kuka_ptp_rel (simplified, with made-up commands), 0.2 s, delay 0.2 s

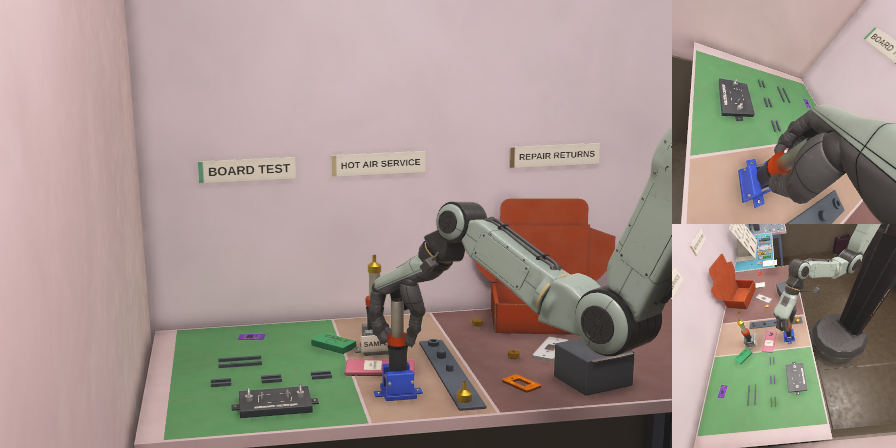R joints -8 17 94 11 -76 -17, 663 137 119, 0 0 -100, 90 43 0, 30, tips 19 30 149, 32 79 150, 8 80 150, -13 51 68. Torso joints 745. Camera -679 993 733, 85 -46 -24, -48 -88 -2

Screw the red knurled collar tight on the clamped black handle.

PTP_REL {A1 -3.43, A2 0.16, A3 -0.31, A4 -10.51, A5 -1.68, A6 17.11}
GRIP(15.5)
